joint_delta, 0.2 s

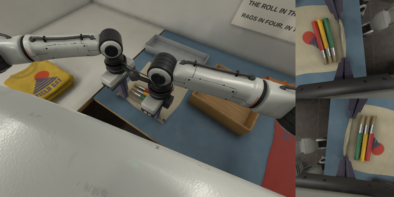R joints 72 0 -91 91 73 -89 14, 357 80 18, -1 1 -100, 98 -22 -1, 2. L joints 64 56 -78 115 73 -87 -45, 396 242 18, -1 0 -100, -97 22 0, 2. Torso joints 375. Base. Head 22 58. Camera 134 26 509, 49 20 -85, 37 -93 0

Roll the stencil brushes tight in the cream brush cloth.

R505505515491519495483501 L512490508482526481494501 B500500500
